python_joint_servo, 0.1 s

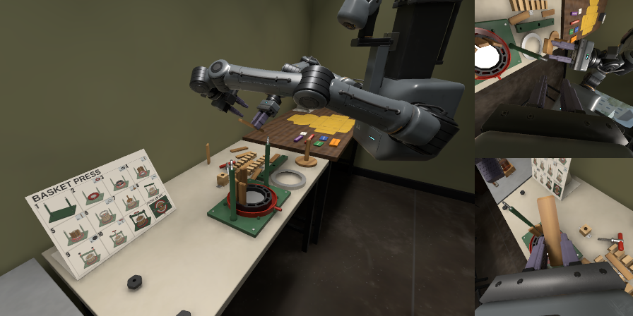R joints 121 53 -105 127 -49 -8 -42, 516 -111 334, 58 44 -69, 51 -85 -13, 29. L joints 114 0 -130 34 -16 110 -31, 570 -10 429, -61 -51 -61, -46 -39 79, 30. Torso joints 348. Base. Camera 516 904 664, 7 -90 -44, -100 -7 -2
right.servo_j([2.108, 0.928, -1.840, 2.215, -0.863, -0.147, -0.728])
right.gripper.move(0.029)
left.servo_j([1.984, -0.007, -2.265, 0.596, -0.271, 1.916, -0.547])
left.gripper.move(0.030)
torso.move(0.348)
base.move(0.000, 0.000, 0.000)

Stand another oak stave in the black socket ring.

right.servo_j([2.126, 0.916, -1.808, 2.263, -0.842, -0.179, -0.792])
right.gripper.move(0.001)
left.servo_j([1.984, -0.008, -2.265, 0.595, -0.272, 1.916, -0.547])
